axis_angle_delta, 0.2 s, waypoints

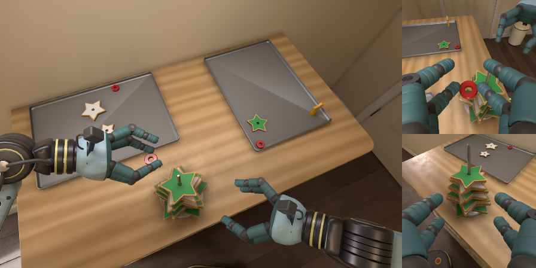R 391 65 179, 27 83 -48, 95 -31 0, 64, tips 19 -40 131, 19 40 131, -19 43 131, -19 -43 131. L 460 253 238, 28 -85 -44, -95 -31 -1, 36, tips 19 26 131, 19 -26 131, -19 -20 133, -19 19 133. Base. Camera 302 151 668, 45 1 -89, 9 -100 4

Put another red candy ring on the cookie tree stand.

right position: 0.0 0.0 0.0; gripper: 6.4; thumb: 0.0 0.0 0.0; index: 0.0 0.0 0.0; middle: 0.0 0.0 0.0; ring: 0.0 0.0 0.1
left position: -2.0 -1.0 1.0; rotation: -0.10 0.06 -0.99 5.4; gripper: 3.6; thumb: 0.0 0.0 0.0; index: 0.0 0.0 0.0; middle: 0.0 0.5 -0.1; ring: 0.0 -0.4 -0.1
